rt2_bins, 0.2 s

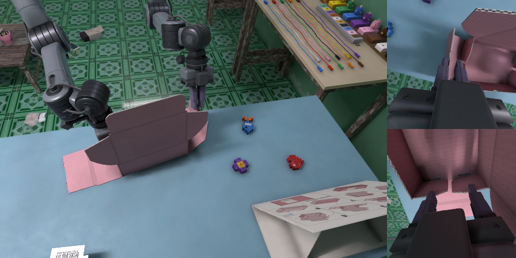R 543 -140 86, 1 0 -100, 100 -6 1, 65. L 560 157 152, 40 -13 -91, -9 -99 10, 15. Base. Camera 1027 -154 748, -51 33 -79, 48 88 6

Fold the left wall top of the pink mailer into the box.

0 128 128 128 128 128 128 76 131 165 124 122 129 128 174 128 128 128
